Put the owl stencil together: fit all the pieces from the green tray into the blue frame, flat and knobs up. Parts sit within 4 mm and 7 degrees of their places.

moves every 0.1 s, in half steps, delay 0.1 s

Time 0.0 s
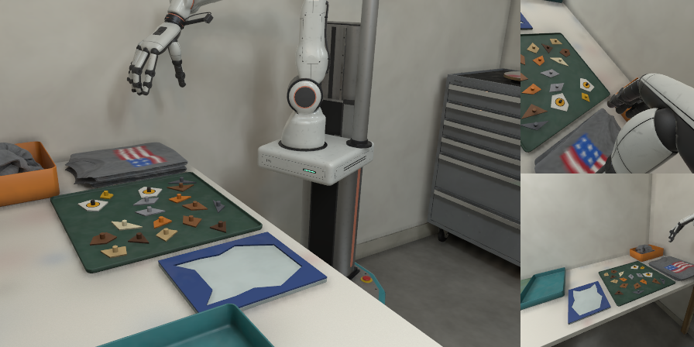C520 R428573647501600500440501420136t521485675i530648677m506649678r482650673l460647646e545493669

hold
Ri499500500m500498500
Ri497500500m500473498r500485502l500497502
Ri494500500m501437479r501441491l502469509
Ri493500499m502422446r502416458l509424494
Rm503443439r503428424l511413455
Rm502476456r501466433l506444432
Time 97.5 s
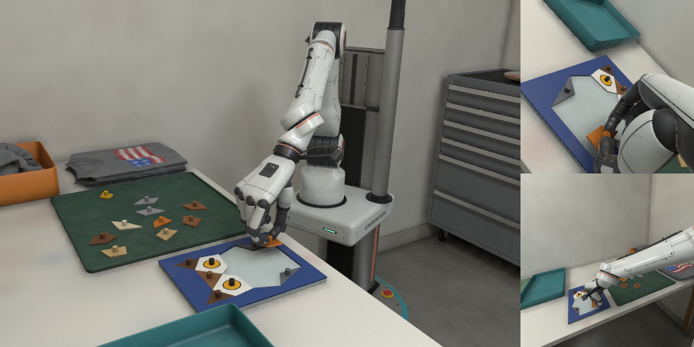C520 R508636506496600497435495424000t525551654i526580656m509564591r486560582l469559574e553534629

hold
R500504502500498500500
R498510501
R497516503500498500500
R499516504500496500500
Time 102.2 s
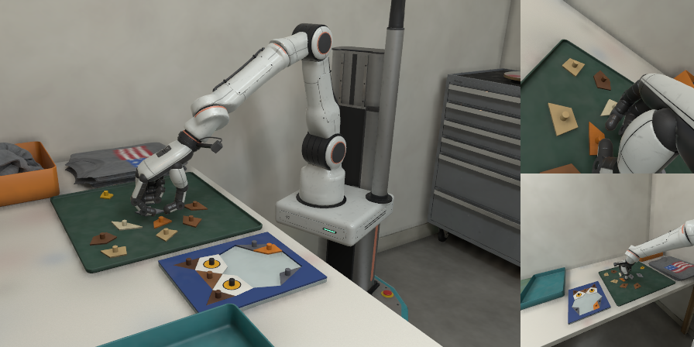C520 R439637545495600499407495463006t524547654i525587657m509562605r486557593l470555585e541536628

R502506500
R502514500
R502518500
R502516500t500502501i500497500
R501510502t500504501i500495500
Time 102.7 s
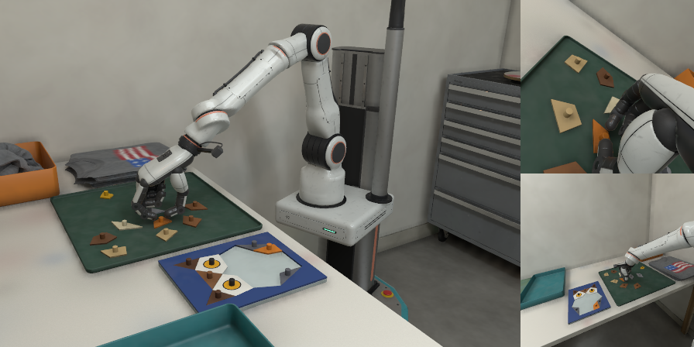C520 R440641545495600499407495463006t524547654i525587657m509562605r486557593l470555585e540536628

R500506502i500495500
Rt500504500i501494500
Rt500503500i501494500
Rt500499499i500499499
Rt500501498i500498498m500500499r500501499l500500499
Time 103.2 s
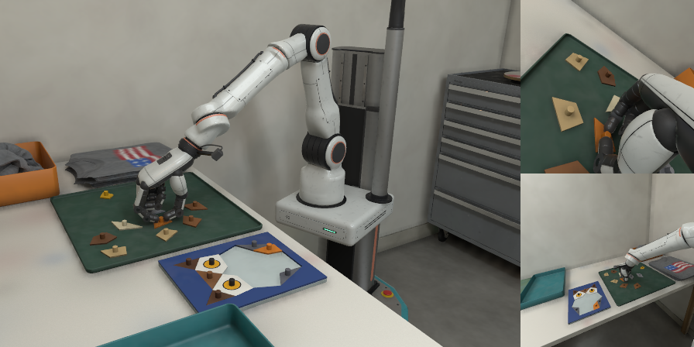C520 R440642545495600499407495463000t524551656i526581658m509562605r486557593l470555585e540536627

R502502500t501503497i501497497m500499495r500500496l501500496
hold
Rm500500495r500500496l501501496
Rt500503499i500497499m500500495r499500496l501501496
Rr499500496
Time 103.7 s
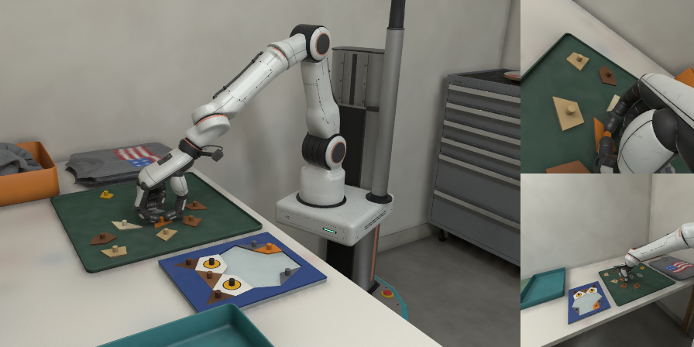C520 R440643545495600499407495463000t525551654i526580656m509562600r486557588l470556580e540536627

Rm500500496r500501496l500501497
Rm500500496r500501497l500501497
R500490502
R501480502m500501497r499502498l500501498
R504466499
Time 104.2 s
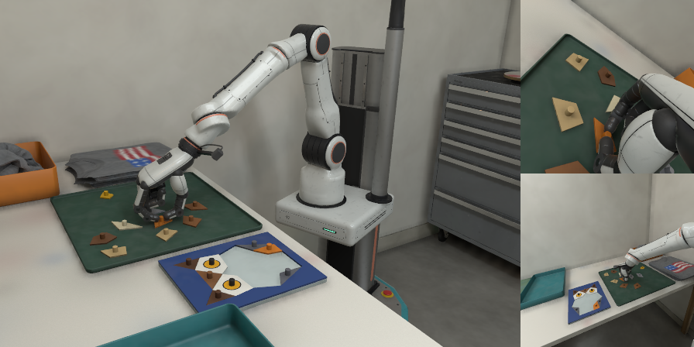C520 R440641545495600499407495463000t524551654i526580656m509562593r486557583l470557575e540536627

R508460492500502500500
R521458474500504500500t501503499m500501499r500502499
R537462458500506500500
R556472440500508500500
R572486423500510500500
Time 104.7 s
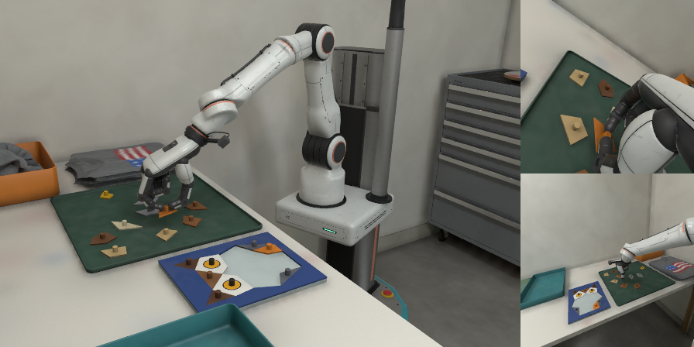C520 R446631538495600499406494467000t525551654i526580656m509563591r486560582l469558574e543535628

R585494414500512500500
R590500417500512498500
R596500420500512498500
R601500424500512498500
R604500429500512498500
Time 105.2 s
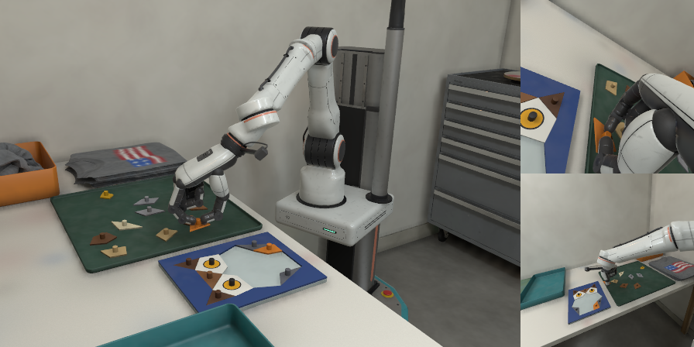C520 R470630515494600499402494479000t525551654i526580656m509563591r486560582l469558574e545537619

R605502433500512498500
R610504436500512498500
R610506445500512498500
R611510449500512498500
R603514457500510498500
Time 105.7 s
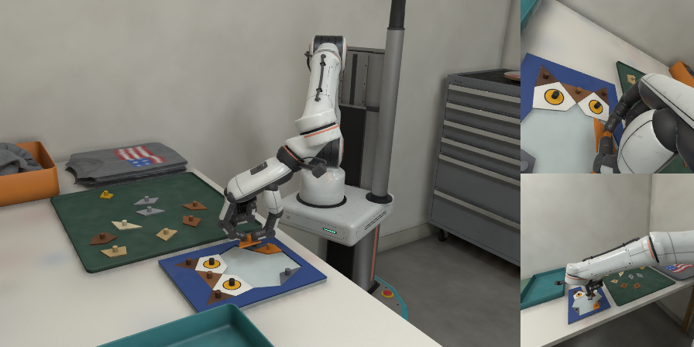C520 R499631497493600500401493492000t525551654i526580656m509563591r486560582l469558574e551542605

R588518468500508498500
R564516481500506498500
R537512491
R517508496499502496500
hold
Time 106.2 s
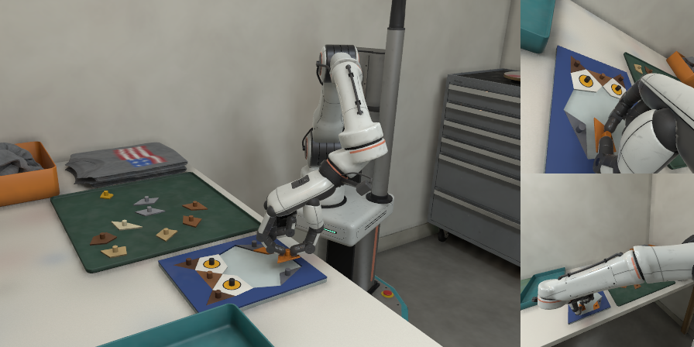C520 R518635490493600500400493498000t525551654i526580656m509563591r486560582l469558574e557547596

R500500502500500498500
hold
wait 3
R497496503
hold
hold
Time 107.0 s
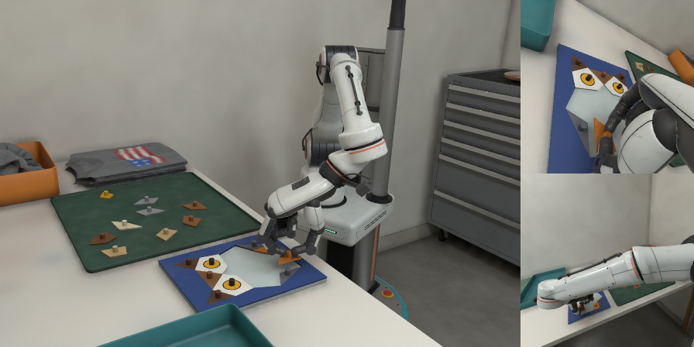C520 R518635489494600501400494499000t525551654i526580656m509563591r486560582l469558574e557547595

hold
R499506504500498500500
R499514504
R497516503500498500500
R498516501
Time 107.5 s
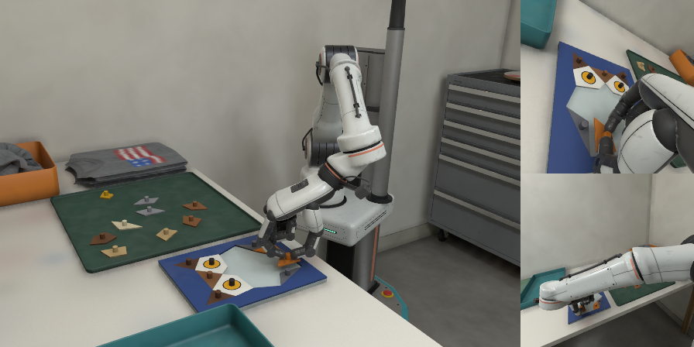C520 R518638490494600501400494497000t525551654i526580656m509563591r486560582l469558574e556547595

R500512502
R501508502
R503502503
R504500501
R504498499
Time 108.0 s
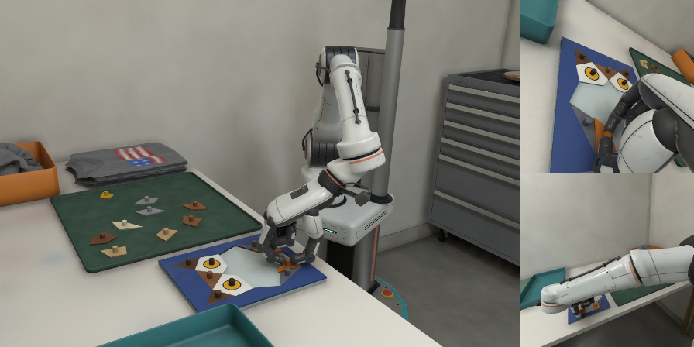C520 R518641490494600501400494497000t525551654i526580656m509563591r486560582l469558574e556548594

R504498501
R501500502
hold
R500500502
hold
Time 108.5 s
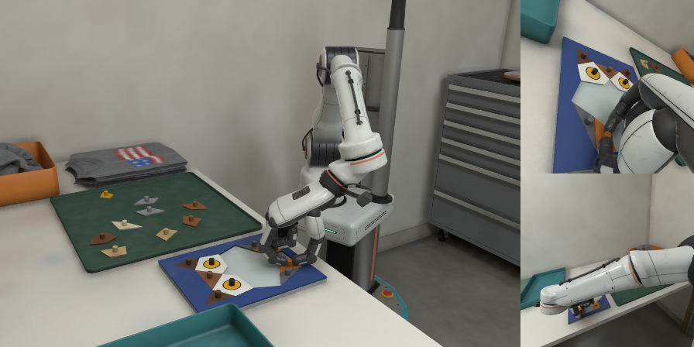C520 R519641489494600501400494497000t525551654i526580656m509563591r486560582l469558574e557548594

hold
R500498502t500502500i500498500
R499496504t501500500i500499500
Rt500499500i500501500
R500496502t500498499i500502499
Rt500498499i500503499
R500494502t500497500i500503500
R500488502i499504500m500499503r500499502l500499502
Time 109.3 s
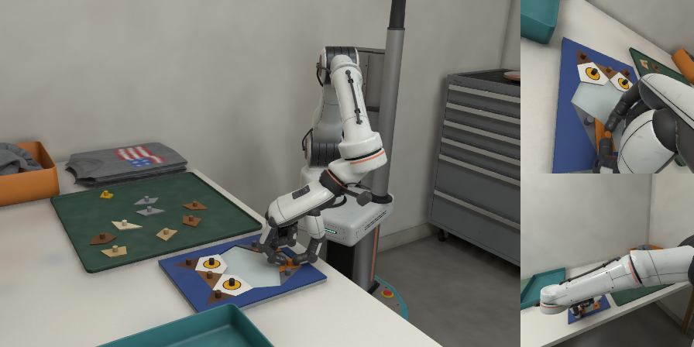C520 R519641489494600501400494497003t525549654i526582656m509563591r486560582l469558574e557548594

R500482502t500499501m500499508r500498506l501497504
R495472503m500500509r500499505l501496505
R489466503500498500500m499500509r500500505l501497504
R471464501i500500501m500499505r500501504l500500502
R451468500m500499504r500500503l501500502
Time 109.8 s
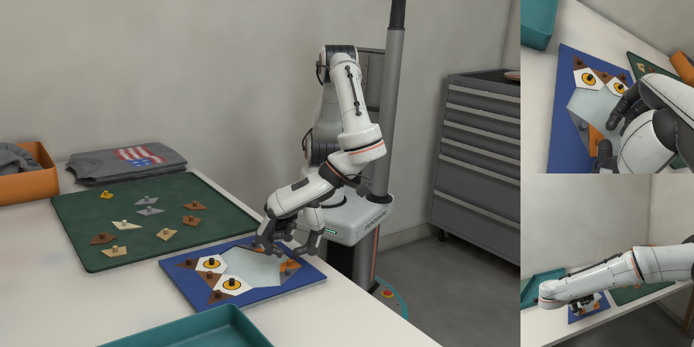C520 R518635489494600501400494496006t525547655i525587656m509562601r486559587l470554579e556547596

R426478500m500500503r500500503l501500502
R407488502500498500500l501500503
R396494505r500499502
R392496511498498501500
R389496514498498501500r500499501l500501501
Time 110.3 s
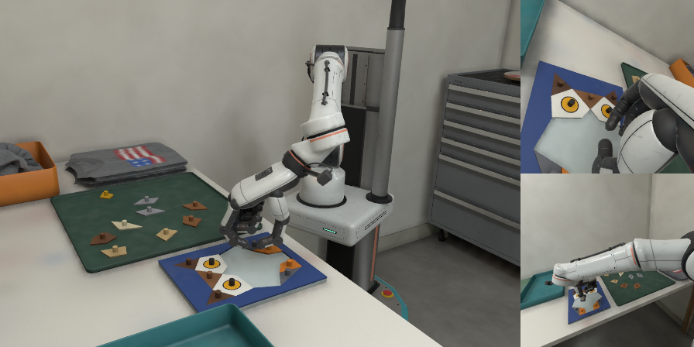C520 R496630490495600502400495495006t525547655i525587657m509562605r486559592l470554583e549547596

R389498518498498501500r500499501l500501501
R387498524
R388498528498498501500
R387496534
R388498537
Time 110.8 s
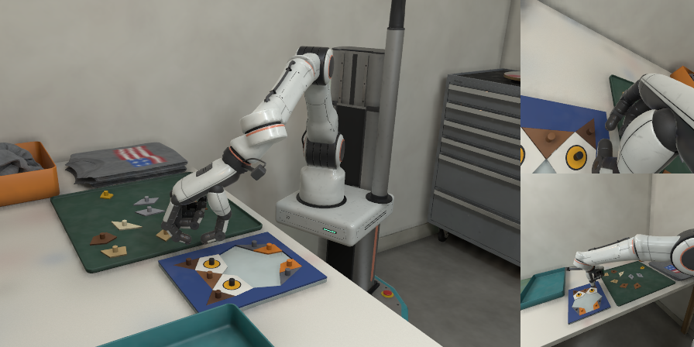C520 R465630495495600501400495493006t525547655i525587657m509562605r486557593l470555584e539549596

R389498541500498502500
R388498547
R388502553497498503500
R390506555
R395512559
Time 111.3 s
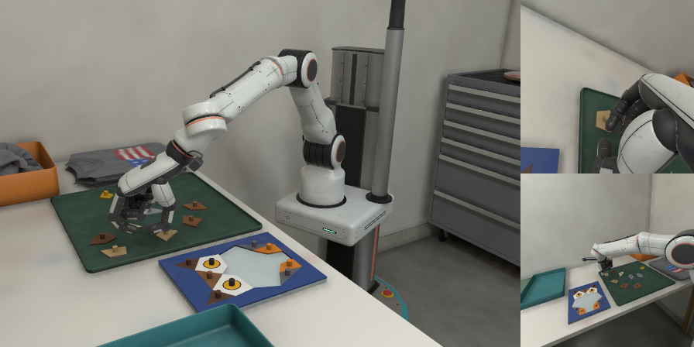C520 R435631506495600501401495491006t525547655i525587657m509562605r486557593l470555584e527551599

R404518557500498502500
R422522549
R441520541
R467516525
R487510511
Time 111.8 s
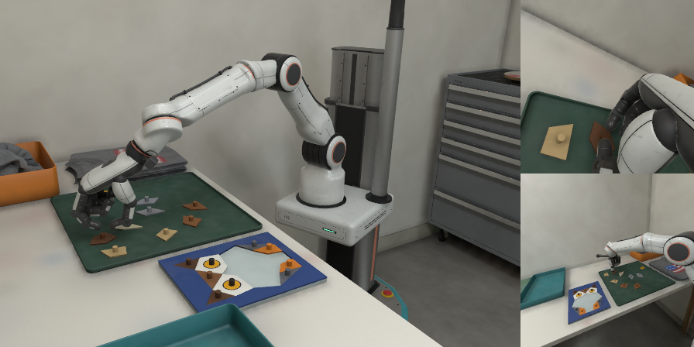C520 R411636520496600501401496489006t525547655i525587657m509562605r486557593l470555584e517554602

R497504503
hold
hold
hold
hold
hold
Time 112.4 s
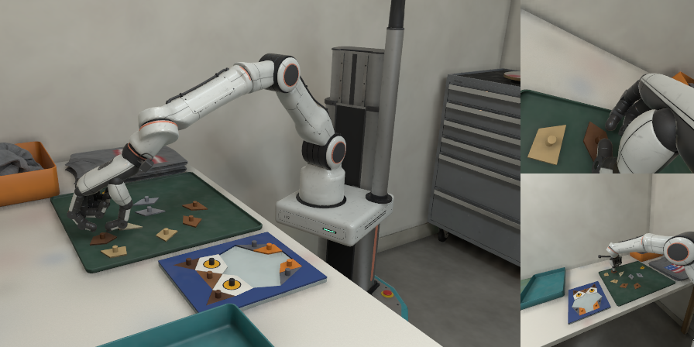C520 R409638522495600500401495490006t525547655i525587657m509562605r486557593l470555584e516554602

R504498499
hold
hold
hold
R500504502
R500512502
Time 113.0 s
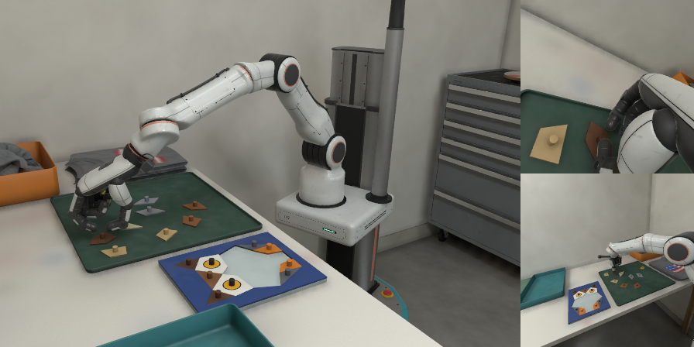C520 R409638521494600500401495490006t525547655i525587657m509562605r486557593l470555584e517554602

R501516502
R501514502t500503500i500497500
R501510502t500505500i501494500
R501508502
Rt500503500i501494499
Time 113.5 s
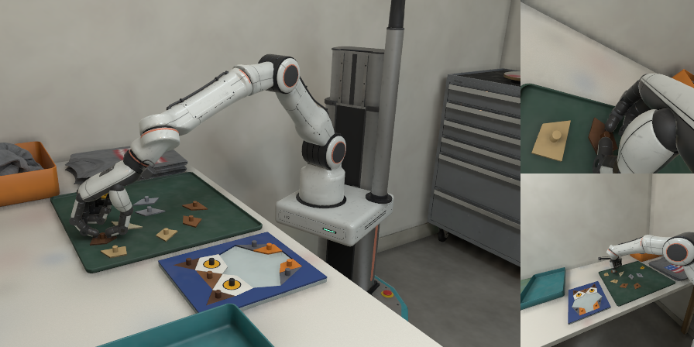C520 R409642522495600500401495490000t525551655i526583657m509562605r486557593l470555584e516555601

Rt500498500i500499499
Rt500500499i500497498m500500499r500500499l500500499
Rt500502498i500497498m500499495r500500496l501500496
R500500500
Rt500503499i500497499m500500495r500500496l501501496
Rm500500495r499500496l501501496
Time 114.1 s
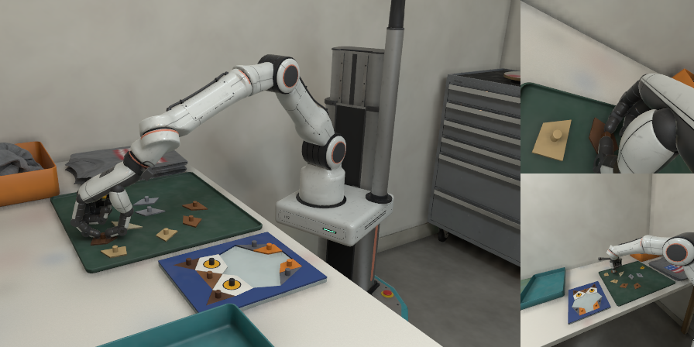C520 R409642522495600500401495490000t525551654i526580656m509561601r486557590l470555581e516555601

Rr499500496
Rt500503499m500500496r500501496l500501497
Rm500500496r500501496l500501497
hold
R501490502m500501497r499501497l500501498
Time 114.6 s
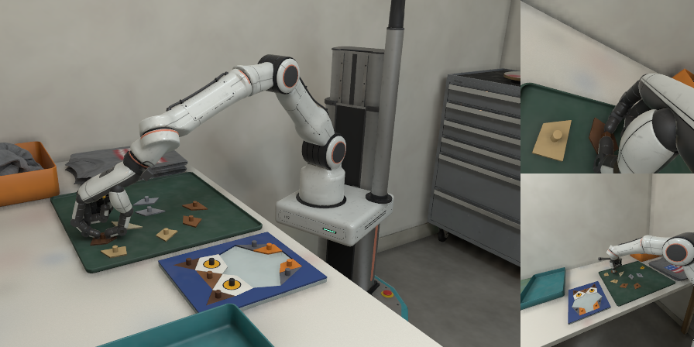C520 R409642522495600500401495490000t524551654i526580656m509561594r486558584l470557576e516555601

R502480500
R504466499
R514458495i501497499m500501499r500502499
R531456483500504500500
R554462472500506500500
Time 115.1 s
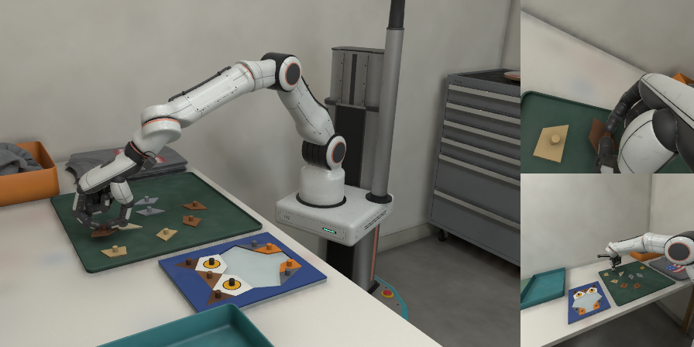C520 R411635521494600500401494490000t524551654i526580657m509563591r486559581l469558574e517554602

R580474460500510500500
R600484452500512500500
R611494451502512499500
R618500455502512499500
R622500458500512498500
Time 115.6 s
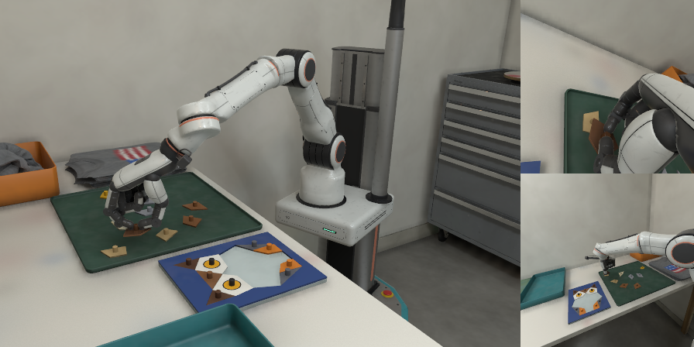C520 R436630508494600500400494501000t524551654i526580657m509563591r486560581l469558574e527551599

R621500461500514498500
R619500469500514498500
R620500474503512497500
R618500479503512497500
R619502484500514498500
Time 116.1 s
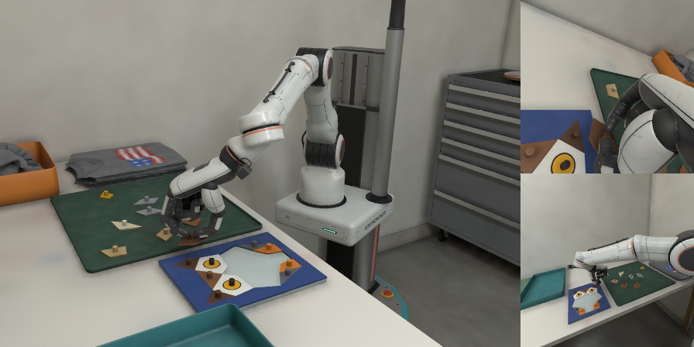C520 R469630499493600501401493513000t524551654i526580657m509563591r486560581l469558574e539549595

R617502492500514498500
R614506495503512497500
R607512499503512497500
R604516505501512496500t501504499
R584516508501510496500
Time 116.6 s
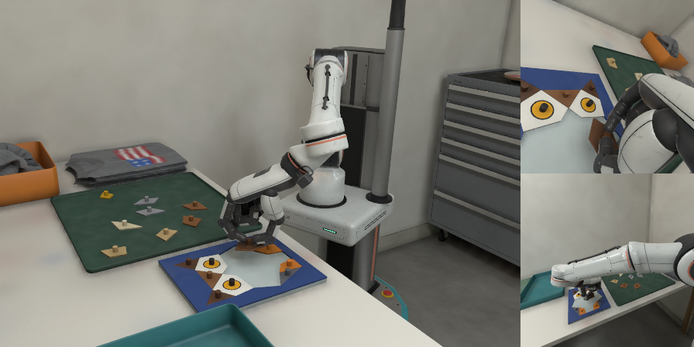C520 R500632496493600501404493526000t524551654i526580657m509563591r486560581l469558574e550549593

R562514507501508496500
R534512504
R516508504500502498500
hold
R501500502
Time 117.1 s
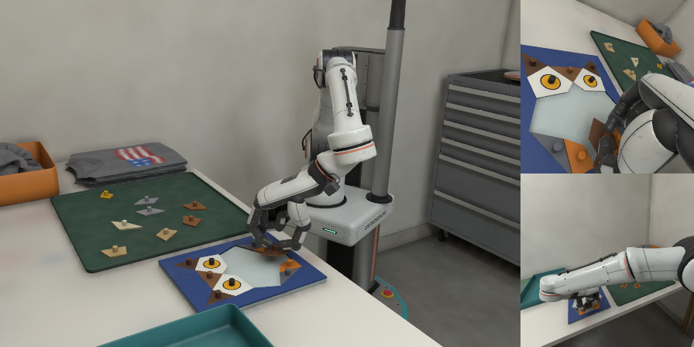C520 R512635497494600502405494531000t525552654i526580657m509563591r486560581l469558574e554550592

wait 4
R499498504
hold
R497498503
hold
hold
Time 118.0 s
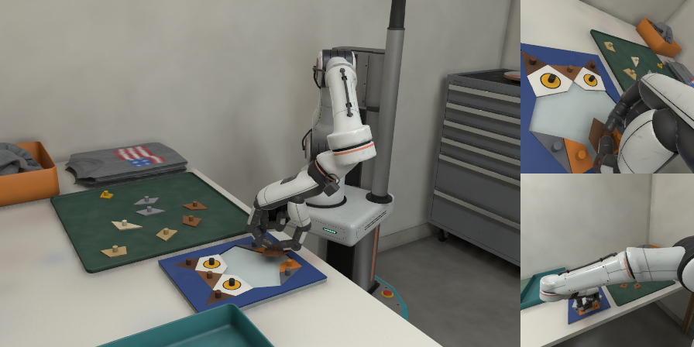C520 R512635497495600502405494531000t525552654i526580657m509563591r486560581l469558574e554550592

hold
R501504504500502500500
R501512504
R501516502500502500500
R500514502500504500500
R500512502
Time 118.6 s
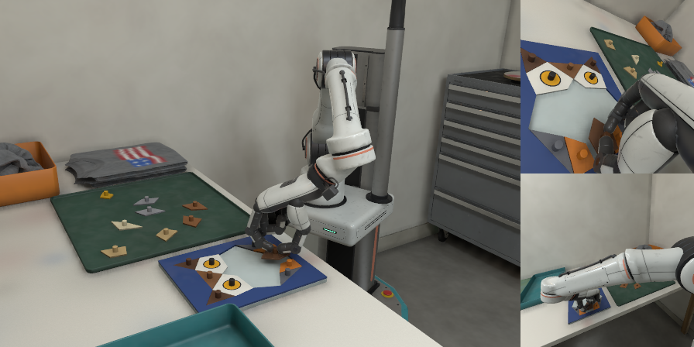C520 R512638497495600502405494532000t525552654i526580657m509563591r486560581l469558574e554550591

R499508504
R503504505
R507500506
R507498506
hold
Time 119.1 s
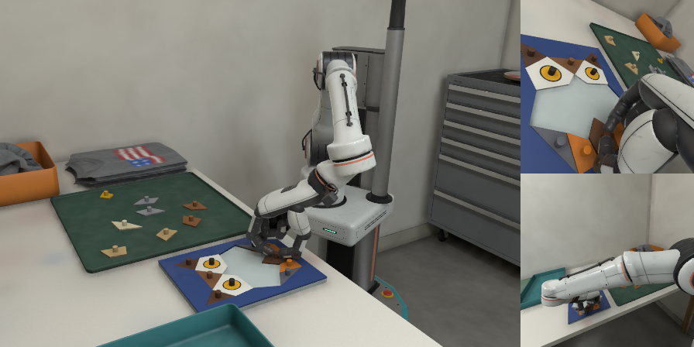C520 R513640498495600502406494533000t525552654i526580657m509563591r486560581l469558574e554551590

R501498502
R501500502
hold
hold
hold
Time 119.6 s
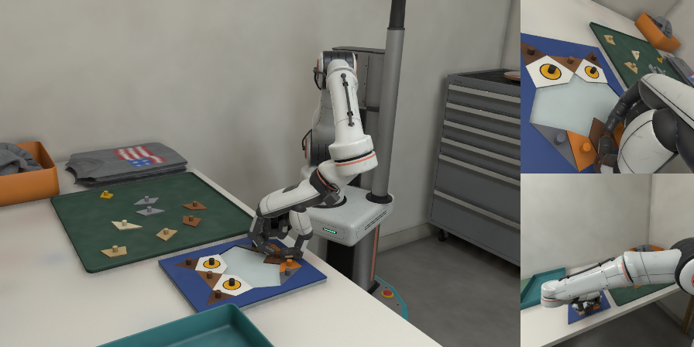C520 R513641498495600502406494533000t525552654i526580657m509563591r486560581l469558574e555551590

R499498504t501502499i500498499
R499496504t499500500i500499500
Rt500499500i500501500
Rt500498500i500502500
R500496502t500498500i500503500
R500494502t500497500i500503500
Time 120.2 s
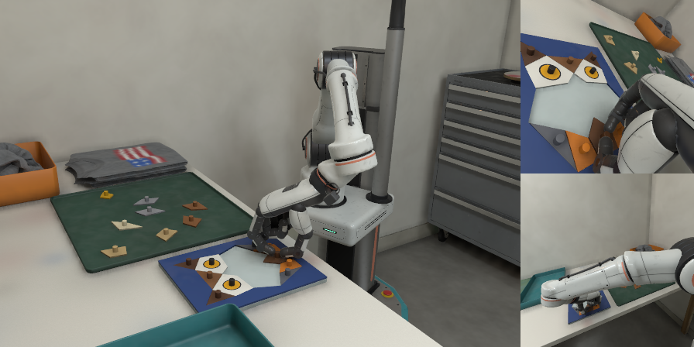C520 R513640498495600502406494533001t525550654i526582657m509563591r486560581l469558574e555550591

R500490502i500504500m500499502r500499502l500499502
R500482502i499503500m500499508
R495472503500498500500m500500509r500495505l501496505
R490466508500496500500m500500509r500498508l502497505
R473466518500488500500m500500503
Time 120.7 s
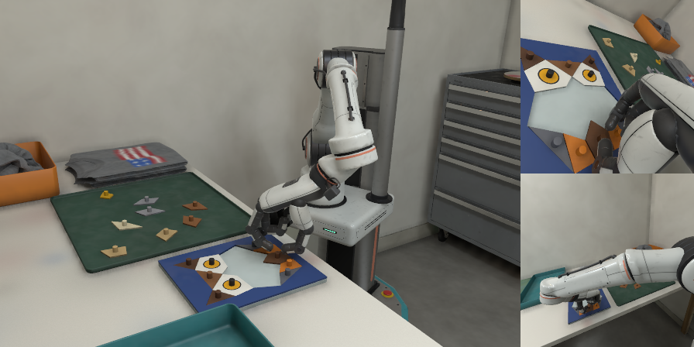C520 R513637498495600502406494532006t525547654i525587657m509562598r486558584l469556577e555550592

R454468528500480500500m499500503r500501505l501500502
R432478541500470500500m499500503r500500503l500500502
R417488554500462500500r500500503l500500502
R410494565498460500500m500500503l500500502
R411494569498458501500l500501502
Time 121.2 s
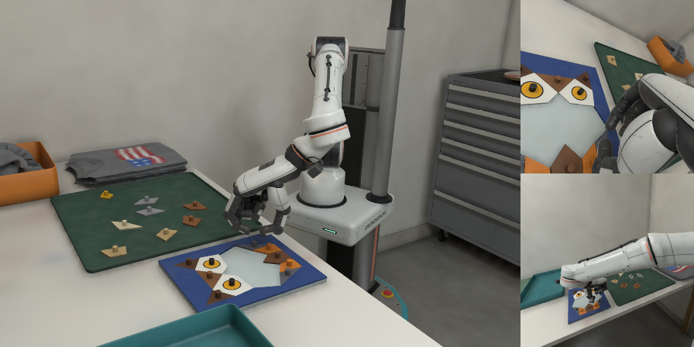C520 R498631507495600502401495510006t525547654i525587657m508562604r486557592l470554582e551541606

R415496572498456501500
R416498576498456501500
R419500581498456501500
R425504580498458501500
R434510577500462502500
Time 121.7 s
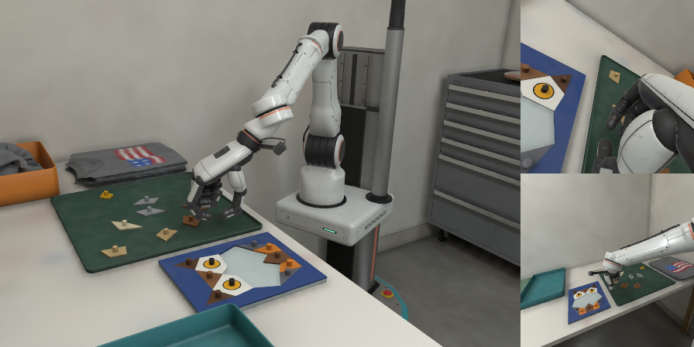C520 R475631526496600499405496468006t525547654i525587657m509562605r486557594l470555584e550534630

R444514569500468502500
R452516560498472501500
R461518552498476501500
R472516538499484504500
R484512523500492502500
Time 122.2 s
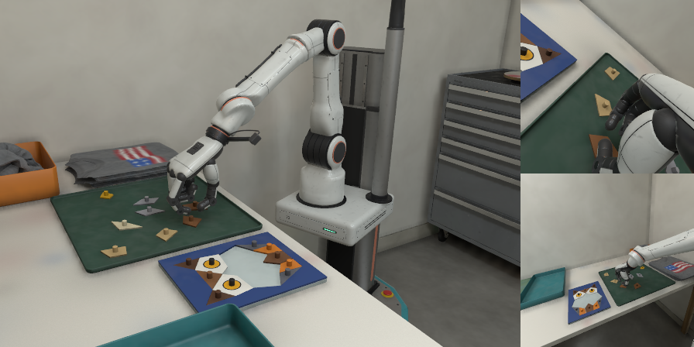C520 R461635544497600498420496440006t525547654i525587657m509562605r486557594l470555584e552533639

R493508511
R499504504500500500500
hold
hold
hold
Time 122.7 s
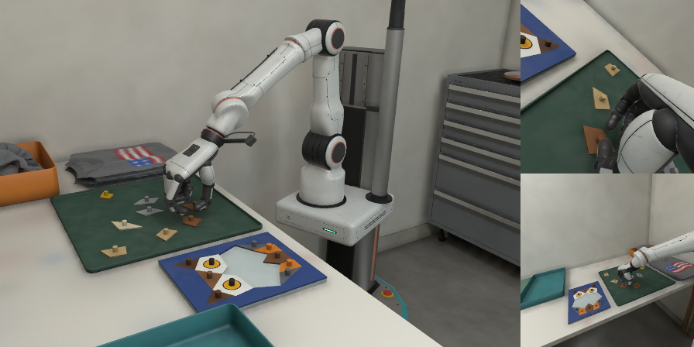C520 R459637547496600497423495437006t525547654i525587657m509562605r486557594l470555584e552533639

hold
hold
R502500500
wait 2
R500498500
hold
R500506500
R500514502
R500516502
